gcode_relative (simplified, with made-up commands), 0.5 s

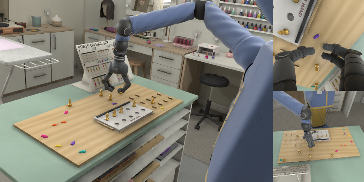R 791 -322 877, 4 2 -100, 96 29 4, 19, tips 0 -22 158, 15 20 160, -15 20 160. Base. Camera 88 861 1443, 41 -83 -37, -88 -47 9

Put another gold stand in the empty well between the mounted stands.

G91 G1 X19.5 Y-2.8 Z-7.4 A0.0 B0.0 C0.0 S19.9
